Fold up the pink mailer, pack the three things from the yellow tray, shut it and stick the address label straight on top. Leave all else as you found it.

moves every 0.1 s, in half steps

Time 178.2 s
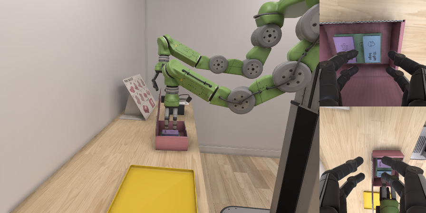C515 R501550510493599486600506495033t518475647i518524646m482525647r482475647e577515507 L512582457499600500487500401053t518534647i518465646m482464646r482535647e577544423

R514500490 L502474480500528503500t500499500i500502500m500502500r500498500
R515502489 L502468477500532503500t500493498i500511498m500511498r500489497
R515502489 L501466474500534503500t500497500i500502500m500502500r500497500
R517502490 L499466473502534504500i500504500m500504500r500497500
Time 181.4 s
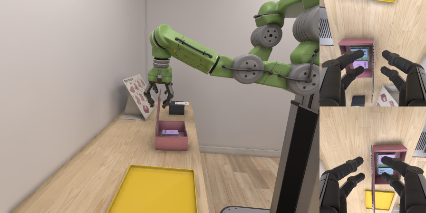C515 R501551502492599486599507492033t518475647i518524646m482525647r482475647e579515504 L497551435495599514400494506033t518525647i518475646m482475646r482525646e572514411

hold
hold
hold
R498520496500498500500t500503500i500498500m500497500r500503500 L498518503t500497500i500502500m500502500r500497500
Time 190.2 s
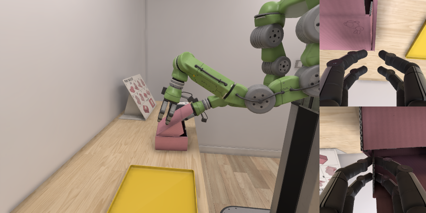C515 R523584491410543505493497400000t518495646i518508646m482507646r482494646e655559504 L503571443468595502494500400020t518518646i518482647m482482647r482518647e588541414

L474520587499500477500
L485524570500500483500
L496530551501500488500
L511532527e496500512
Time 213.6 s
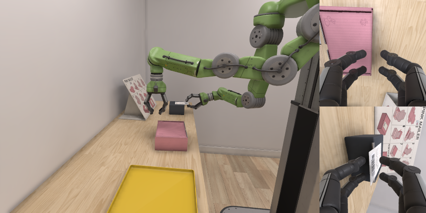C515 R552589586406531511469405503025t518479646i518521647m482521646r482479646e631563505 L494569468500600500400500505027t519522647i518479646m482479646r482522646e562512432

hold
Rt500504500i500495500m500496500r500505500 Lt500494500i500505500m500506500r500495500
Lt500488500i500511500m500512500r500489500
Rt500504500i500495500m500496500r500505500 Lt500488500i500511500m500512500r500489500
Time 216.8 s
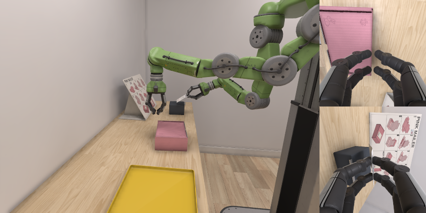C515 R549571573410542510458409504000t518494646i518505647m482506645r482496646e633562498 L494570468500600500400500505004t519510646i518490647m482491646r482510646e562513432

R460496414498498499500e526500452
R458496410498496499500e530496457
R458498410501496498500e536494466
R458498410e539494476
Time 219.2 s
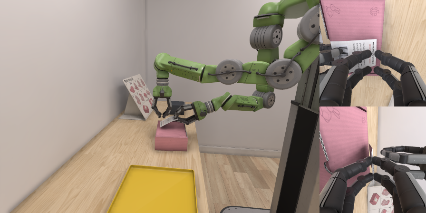C515 R520579472406535506465406502000t518494646i518505647m482506646r482495646e646562507 L501576473500600500400500505004t519510646i518490647m482491646r482510646e567518433

hold
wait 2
R502500501
hold
R503500500
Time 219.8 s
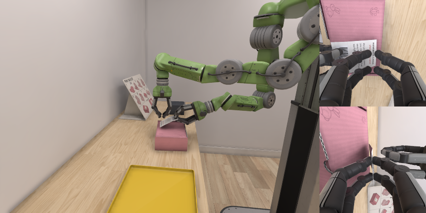C515 R520579472406535505465406502000t518494646i518505647m482506646r482495646e646562507 L501576473500600500400500505004t519510646i518490647m482491646r482510646e567518433

Ri500474484m500480489
hold
R501500498 L504500498
R502506497501500498500 L507506497e502498501
R502512497499502494500 L508512499
R502510497499502492500 L508516499
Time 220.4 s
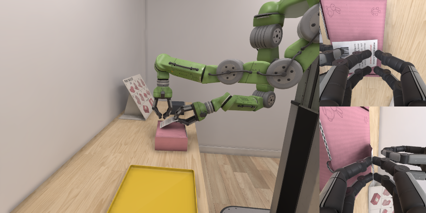C515 R521581472407537506463407502000t518494646i518505646m482506646r482496646e646561506 L502577473500600500400500505004t519510646i518490647m482491646r482510646e568518433

R502506497499500492500 L509520497
R502504497500500493500e492506494 L509518497500502500500
R502504497501500491500e492506494 L508514499
R502502497500500490500 L507510497
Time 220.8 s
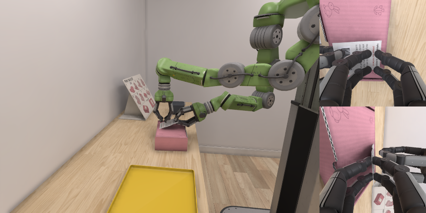C515 R521583471410543506457410502000t518494646i518505646m482506646r482496646e644562506 L504581473500600500400500506004t519510646i518490647m482491646r482510646e570522432

R503502500499500492500 L506510499
R503502500500500493500 L504520498
R503502500500500493500 L504528498
L504532498
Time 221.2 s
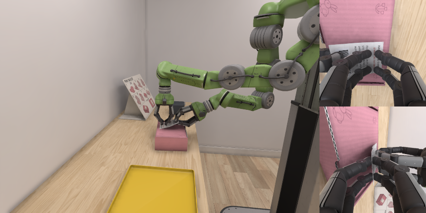C515 R521583471413548506452412503000t518494646i518505646m482506646r482496646e643562505 L504586472500600500400500506004t519510646i518490647m482491646r482510646e570524432

L503530500
L501522498
L504524498
L504526498t500499500i500504499m500503499r500498500
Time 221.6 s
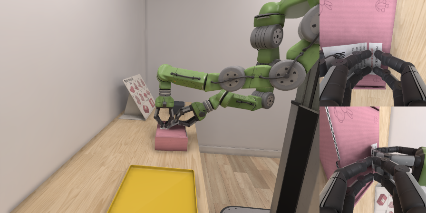C515 R521583471413549506452413503000t518494646i518505647m482506646r482495646e643562504 L504588473499600500400499506004t519510646i518490646m482490646r482509646e570525432

Lt500496499i500509497m500508497r500493498
Lt500494498i500512496m500511496r500491496
hold
Rt500512494i500479489m500485493r500516492 Lt499497500i500506498m500506498r500495498
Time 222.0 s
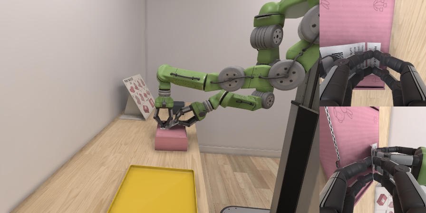C515 R521583471413549506452413503000t518494645i518505647m482506646r482495646e643562505 L503589473498600500400498506000t519507644i518495645m482494645r482506644e570525432

R503498500t500504498i500493497m500495498r500506498 Lt499498500i500505498
Rt500499500i500501500m500501500r500499500 Li500504499m500505499r500496499
R506498499t500499500i500501500m500501500r500499500 Li500503499m500504499
R507498497t500498500i500502500m500502500r500498500 Lt500499500r500497499
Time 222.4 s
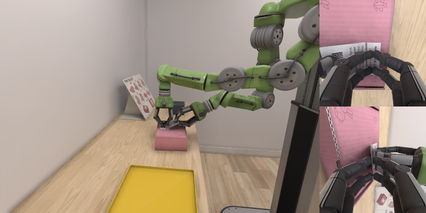C515 R522583471413548506452413503000t518492646i518506647m482507646r482493647e643562505 L503589473498600500400498506000t519507644i518495645m482494645r482506645e570525432

R508498499t500498499m500503499r500499499 Li500502499m500503499
R508498499t500495500i500507500m500506500r500494499 Lr500498499
R508498499t500492499i500509499m500507500r500492498
R511498498t500492499m500506501r500492498 Li500504499m500504499r500497499
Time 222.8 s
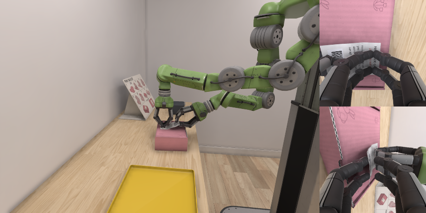C515 R522584471413548506452412503010t518485647i518512647m482512646r482485648e644562505 L503589473498600500400498506000t519507644i518495644m482493644r482506644e570525432

Ri500505500r500495498 Lt500498500i500505498m500506498r500495498
R510496500t501498499 Lt500498500i500506498m500507498r500494498
Rt500503499i500496499m500497499r500505498 L506522495
Rt500509497i500489496m500490496r500514495 Lt500498500
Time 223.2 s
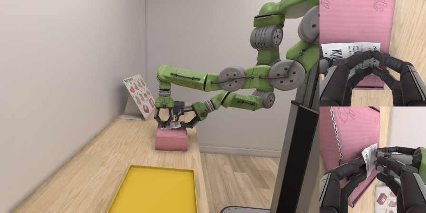C515 R523583471412548506452412503021t518479646i518516646m482515646r482479647e644562506 L504589473499600500400499506000t519506644i518494644m482493644r482505644e570525432

Rt500515495i500481492m500482492r500522492
Rt500515494i500481491m500481491r500522490 Lr500495498
R507498500t500508497i500491496m500491496r500513494
R508496499t500504499i500498500m500497500r500507497 Lt500499500i500505498m500506498r500496498
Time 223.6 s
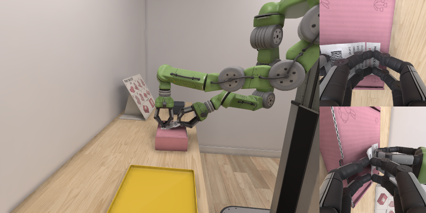C515 R523584471413548506452412503000t518489644i518502641m482504641r482491644e644562506 L504589473499600500400499506000t519506644i518494644m482493645r482505644e570525432

Rt500501500i500502501m500501501r500503499 Li500505499m500505499r500497499
Rt500499501i500503502m500503502r500501500 Li500504499
R507496500t500498501i500504502m500504502r500499501
Rt500500501i500504502m500503502
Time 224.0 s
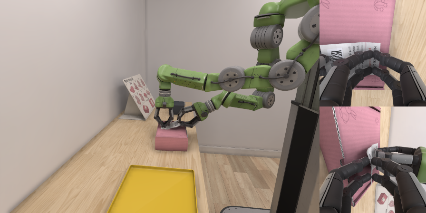C515 R524583471413548506452412503002t518487646i518505643m482506644r482489646e645562506 L504589473499600500400499506000t519506644i518494644m482493645r482505644e570525432

Rt500501500i500503502m500503502
Rt500501500r501500500
R503500500i500502501
Rm500501501
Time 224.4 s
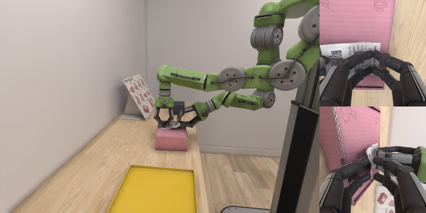C515 R524583471413548506452412503006t518487646i518508645m482509645r482488647e645562506 L504589473499600500400499506000t519506644i518494644m482493645r482505644e570525432

Rt500499500m500502501
Ri500501501
Rr500499500
Rr500500499
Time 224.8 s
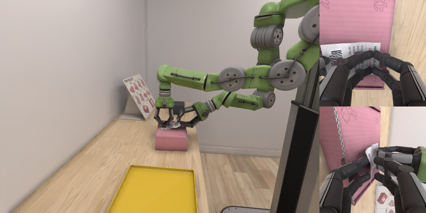C515 R524583471413548506452412503008t518485647i518510646m482510646r482488647e645562506 L504589473499600500400499506000t519506644i518494644m482493645r482505644e570525432

hold
R503500500r500501500
hold
hold
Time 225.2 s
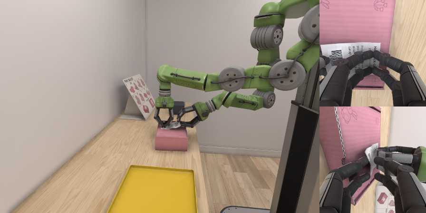C515 R525583471413548506452412503009t518485647i518510646m482510646r482487647e645562506 L504589473499600500400499506000t519506644i518494644m482493645r482505644e570525432

hold
hold
Rt500498500i500507500m500506500r500496499
Rr500495499
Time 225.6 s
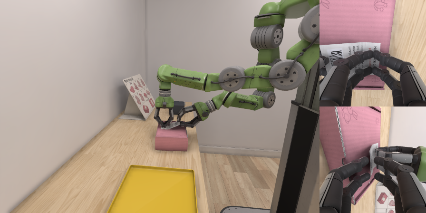C515 R525583471413548506452412503010t518485646i518511646m482511646r482486647e645562506 L504589473499600500400499506000t519506644i518494644m482493645r482506644e570525432

hold
hold
Rr500500501
Rr500501500
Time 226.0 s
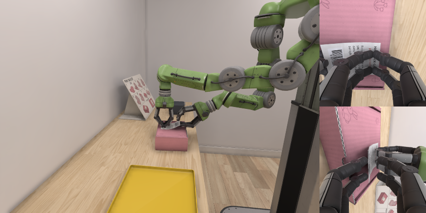C515 R525583471413548506452412503017t518483647i518517646m482516646r482482646e645562506 L504589473499600500400499506000t519506644i518494644m482493645r482506644e570525432

Rr500501500
R500500500
hold
R507498497
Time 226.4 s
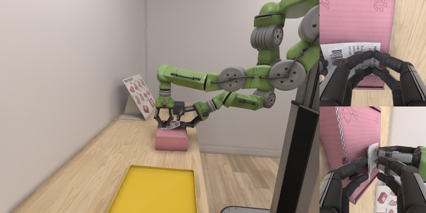C515 R525583471413548506452412503017t518483647i518517646m482516646r482483647e645562506 L504589473499600500400499506000t519506644i518494644m482493645r482506644e570525432

R519496497500500497500
R534492500500500493500 L506510495
R546486500499502487500 L506488495
R545480516498500486500 L512478489t500499500
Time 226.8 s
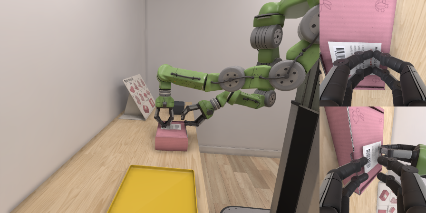C515 R532582471415553506447415503017t518483647i518517646m482516646r482483647e648561509 L504588473500600500400500506000t519507645i518494645m482494645r482506645e570525432

R534474546499500487500 L524482483t500503502i500496502m500496502r500504502
R524470570499500487500 L530504482
R516474565500500490500 L518518491m500497501
R506488533
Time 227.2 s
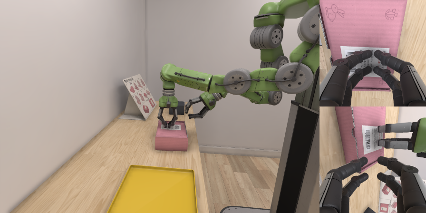C515 R538576484421561505440420504017t518483647i518517646m482516646r482483647e656558508 L509588470500600500400500506002t519510647i518491647m482491647r482510647e574528429

hold
R498502499
hold
L502502497
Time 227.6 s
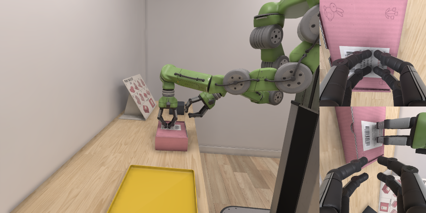C515 R537576485421561505439421504017t518483647i518517646m482516646r482483647e656558508 L508588470500600500400500506002t519509646i518490647m482490647r482509646e574527429

R503498502 L503500500
R503494509 L501504498t500502501
R504492515500500497500 L501510498
R507492517 L502514497r500502501
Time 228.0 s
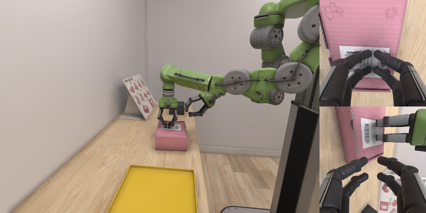C515 R538575487421562505439421504017t518483647i518517646m482516646r482483647e657557507 L508588470500600500400500506002t519509646i518490647m482490647r482509646e574527429

R506490526500500497500 L502516497
R507484546501500496500 L502518497t499503501r500503501
R507480561500500493500 L502512497
R505482559500500493500 L502494497
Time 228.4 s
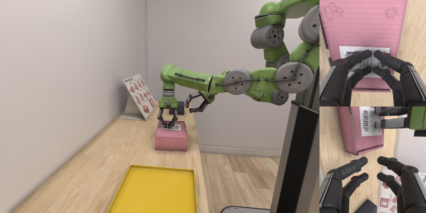C515 R540572496424564505436423504017t518483647i518517646m482516646r482483647e660556502 L508588470499600500400499506002t518509646i518490647m482490646r482509646e574528430

R504484547500500493500 L506482502t500503501m500499500r500503501
R504490522 L520484516t500501500r500501500
R504496505 L533498526t501499500r500499500
L525520517
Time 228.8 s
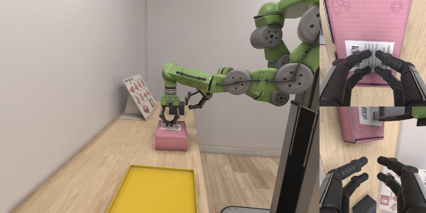C515 R540570502426567504433426504017t518483647i518517646m482516646r482483647e658556498 L511587473500600500400500506005t518512647i518490647m482490646r482511647e576528430

L509528504
L501520498
R498500499 L504512498
L504494498t499501500
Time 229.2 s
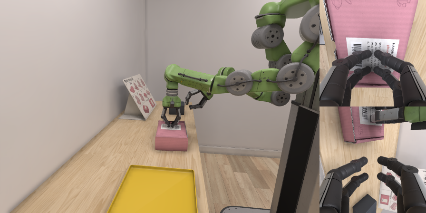C515 R540570502426567505433425504017t518483647i518517646m482516646r482483647e658556498 L513588474499600500400499506003t519510646i518490647m482490646r482510646e577529431

L507482493
L519482477
L530498465
L520520475
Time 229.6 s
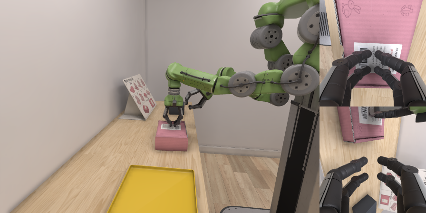C515 R540570503426567504433426504017t518483647i518517646m482516646r482483647e658556498 L516587470500600500400500506004t518510646i518490647m482490646r482510647e581530427

L506530492
L500520500
L501512498
L501494498t501500501
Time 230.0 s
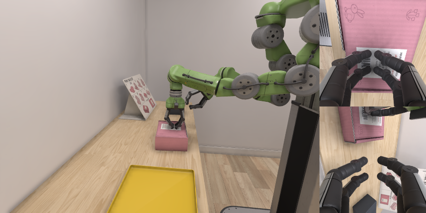C515 R540570502426567505433425504017t518483647i518517646m482516646r482483647e658556498 L517589469499600500400499506004t518510646i518490646m482490646r482509646e581531427

L507482505
L523482519
L533498526
L523520516
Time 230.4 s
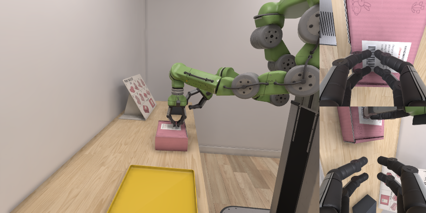C515 R540570503426567505433426504017t518483647i518517646m482516646r482483647e658556498 L521587473500600500400500506003t519510647i518490647m482490646r482510647e583531428

L509530504
L500518500
L501512498t499502500
L501494498t499502501
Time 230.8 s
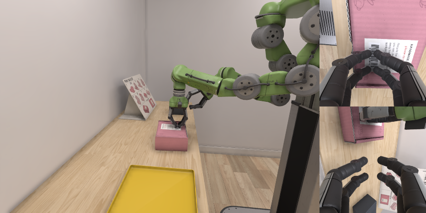C515 R540570502426567505433425504017t518483647i518517646m482516646r482483647e658556498 L521589474499600500400499506002t519509646i518490647m482490646r482509646e583532428

L502482494t499502501
L500482478
L500498468
L502520477
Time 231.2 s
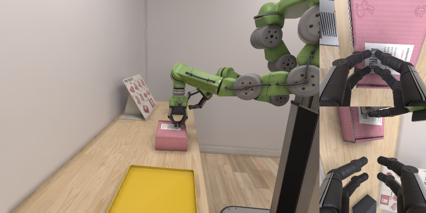C515 R540570503426567504433426504017t518483647i518517646m482516646r482483647e658556498 L521587470500600500400500506004t518511647i518490647m482490646r482510647e584532426

L501528491
L501518498
hold
hold
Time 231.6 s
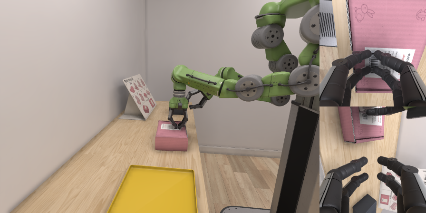C515 R540570503426567505433425504017t518483647i518517646m482516646r482483647e658556498 L521589469499600500400499506003t518509646i518490647m482490646r482509646e584533426

hold
Lr500502501
R497502500 Lt501501501m500501500
Lt501502501r500503501
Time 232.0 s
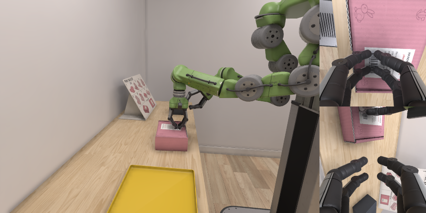C515 R540570503426567505433425504017t518483647i518517646m482516646r482483647e658556498 L521589469499600500400499506003t518509646i518490647m482490646r482509646e585533426

hold
R498500499
Lr500504501
Rt500499500i500501500m500502500r500499500 Lt500504501i500499500m500498500r500505501
Rt500493500i500507500m500507500r500493500 L502504497t500510501i500492500m500492501r500512501
Rt500488500i500512500m500513500r500488500 L502488497t500518501i500484500m500484501r500519501
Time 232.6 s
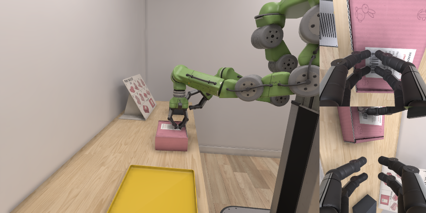C515 R540570503426567505433426504024t518479647i518520646m482520646r482480647e658556498 L521589469500600500400500506012t518514646i518487646m482486647r482515646e585533426

Rt500488500i500512500m500512500r500488500 L499466487502498501500t500525500i500481500m500482500r500526500
L501448474502496504500t500516500i500485500m500485500r500516500
L504450452503492509500t500505500i500492500m500492500r500506500
L503458429502486514500t500498500r500499500
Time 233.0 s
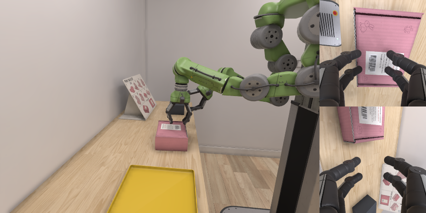C515 R539570503426567504433426504044t518470647i518530647m482530646r482470647e658556498 L521579461494600502400494501046t519533647i518470646m482470647r482533647e588532422

Re500502500 L501464415504482515500r500497500e543502452
L500466412504482515500
L500466412503482517500
L500466412503482517500
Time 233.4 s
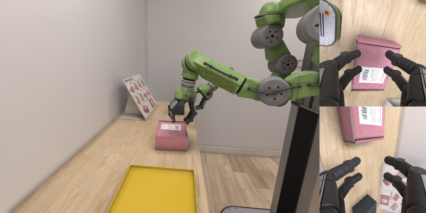C515 R540570503426567504433426504044t518470647i518530647m482530646r482470647e658557498 L521571442481598504403482487045t519531647i518470646m482470647r482531647e598533411

L501466415503484517500
L500470422501484516500
Re500498500 L501474432501486513500e525516481
L501478442502488511500
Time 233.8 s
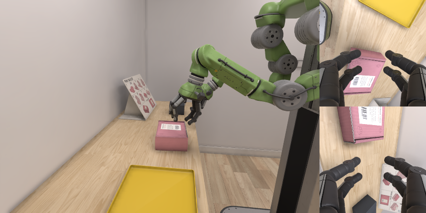C515 R540570503426567505433426504044t518470647i518530647m482530646r482470647e658556498 L520565426470595503407472476045t519531647i518470646m482470647r482531647e606536405

L500482454501490508500
L500486466501492506500
L499492480499496504500
hold
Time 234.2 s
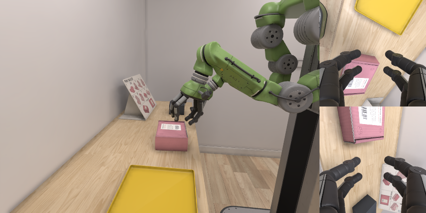C515 R540570503426567505433426504044t518470647i518530647m482530646r482470647e658556498 L520562420466594503410468472045t519531647i518470646m482470647r482531647e609537403

hold
hold
L503498500
hold
R504498501
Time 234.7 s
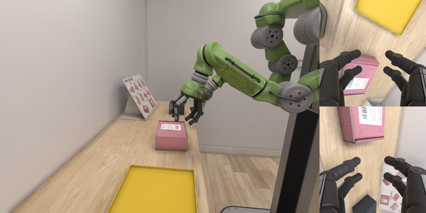C515 R540570503426567505433426504044t518470647i518530647m482530646r482470647e658556498 L520562420466594502410468472045t519531647i518470646m482470647r482531647e609537403

hold
R503498500
hold
hold
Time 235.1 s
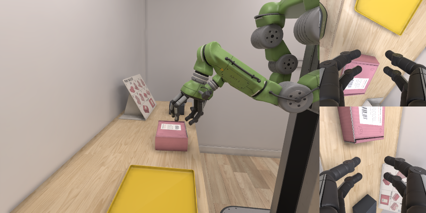C515 R540570503426567505433426504044t518470647i518530647m482530646r482470647e658556498 L520562420466594502410468472045t519531647i518470646m482470647r482531647e609537403

hold
hold
hold
hold
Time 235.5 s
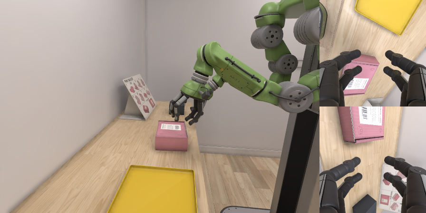C515 R540570503426567505433426504044t518470647i518530647m482530646r482470647e658556498 L520562420466594502410468472045t519531647i518470646m482470647r482531647e609537403

hold
hold
hold
hold
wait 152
done
